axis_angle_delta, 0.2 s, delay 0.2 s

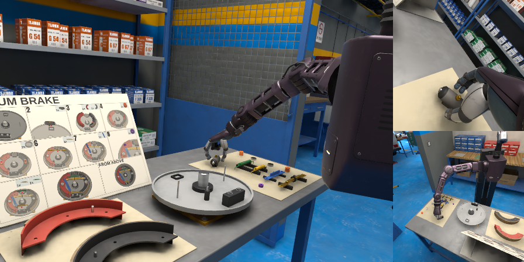R 433 -563 34, 0 0 -100, 100 -3 0, 40, tips 13 13 105, 20 66 105, 5 66 105, -9 34 56, -18 33 50. Base. Camera 189 530 378, 28 -93 -22, -95 -30 8

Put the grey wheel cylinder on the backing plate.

position: 0.0 0.0 0.1; gripper: 4.0; thumb: 0.0 0.0 0.0; index: 0.0 0.1 0.0; middle: 0.0 0.0 0.0; little: 0.0 0.0 0.0
base: 0.0 0.0 0.0
